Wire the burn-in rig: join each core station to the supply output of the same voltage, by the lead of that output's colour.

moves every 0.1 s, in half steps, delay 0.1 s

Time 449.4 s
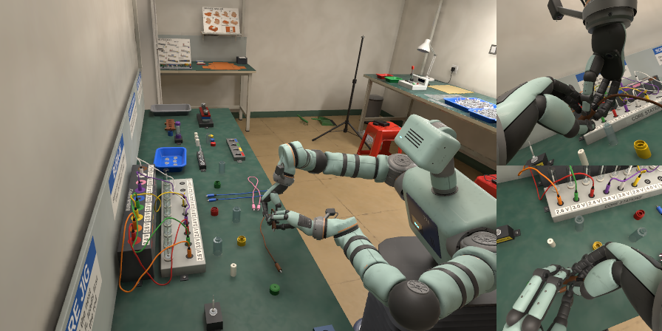C526 R523648455519572434429557542005t512530604i521547606m505548605e567634533 L524648452432560542571568519022t513478605i520444605m506444605e585629365

L519482490t500499500e507484493
R504496502t502511497 L530476484498500498500
R505498505502496502500 L533476480495498493500
R508494513505490505500 L526488483492492483500
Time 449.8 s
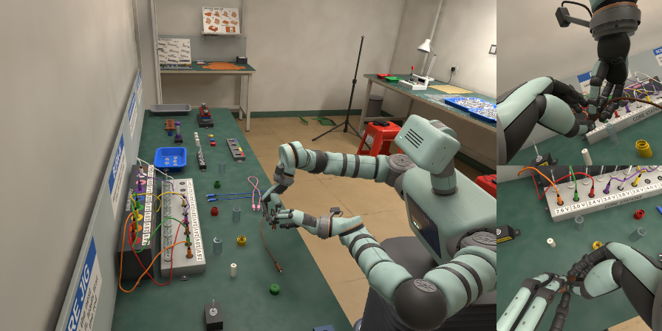C526 R523648455519572434429557542005t512530604i521547606m505548605e567634533 L528645449433561541572567518021t513477605i520444605m506444605e588624362

R513494526509482509500 L516506488489488472500
R519496539514472516500 L505520493485486462500
R522496549518464518500e508516531 L499532496482484455500e486470530
R526494552520462521500e510516534 L498536498482482455500e481472538
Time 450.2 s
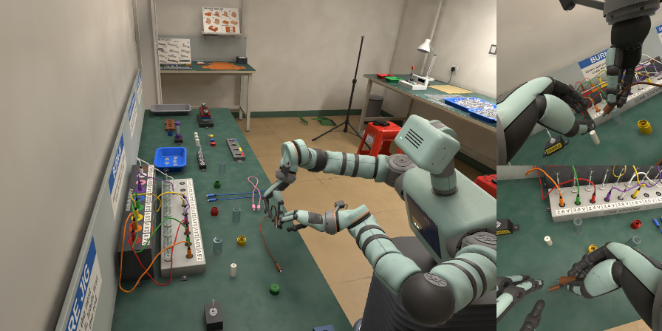C526 R526648462522580444418546533005t512530605i521547606m505548605e568635539 L531648445446579529584550520021t513477605i520444605m506444605e587618365

R528494552522460521500t503513496i498491497m500495498e509514537 L499534496482482455500e483478540
R526496552522460521500 L497536494482482455500e481484540
R524496551520462519500 L497536494482484455500e480488544
R526494550520462519500 L499536496483484458500
